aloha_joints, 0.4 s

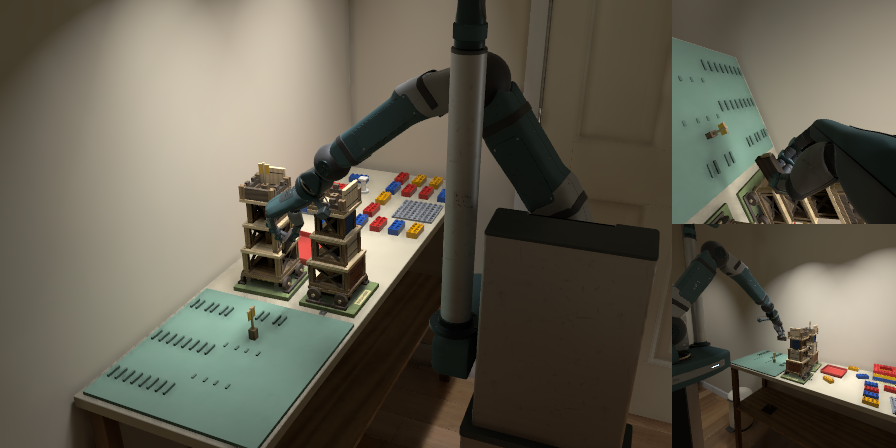R joints -82 27 103 9 -27, 143 606 231, 29 9 -95, -24 97 2, 5, tips 15 36 124, 20 56 125, 5 56 125. Torso joints 676. Base. Camera -1066 -63 931, 82 37 -44, 40 -92 -3
[-1.438, 0.465, 1.790, 0.159, -0.474, 0.05, 0.015, 0.036, 0.124, 0.020, 0.056, 0.125, 0.005, 0.056, 0.125, 0.676, 0.000, 0.000, 0.000]

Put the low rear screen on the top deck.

[-1.371, 0.366, 1.670, 0.384, -0.476, 0.00, 0.015, 0.044, 0.122, 0.021, 0.052, 0.124, 0.005, 0.052, 0.124, 0.676, 0.000, 0.000, 0.000]
